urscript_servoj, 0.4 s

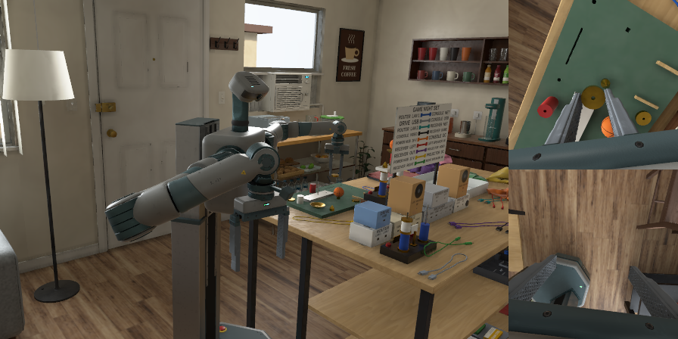R joints 110 104 -82 130 104 -114 68, 285 -543 234, 0 -1 -100, -63 -78 0, 128. L joints 90 97 -87 74 -91 92 -112, 345 835 129, 1 0 -100, 100 3 1, 41. Torso joints 656. Base. Camera 535 -1494 712, -26 93 -24, 96 28 3
servoj([1.9153, 1.8141, -1.4332, 2.2743, 1.8196, -1.9817, 1.1858]) # right
rq_move(0) # right
servoj([1.5752, 1.7009, -1.5232, 1.2886, -1.5864, 1.6102, -1.9524]) # left
rq_move(174) # left
set_torso([0.656])
set_base([0.000, 0.000, 0.0000])

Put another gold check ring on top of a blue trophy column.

servoj([1.9161, 1.8139, -1.4350, 2.2738, 1.8190, -1.9809, 1.1855]) # right
servoj([1.5967, 1.6808, -1.4454, 1.6654, -1.5591, 1.7201, -1.5623]) # left
rq_move(190) # left
set_base([0.000, 0.000, 0.0004])
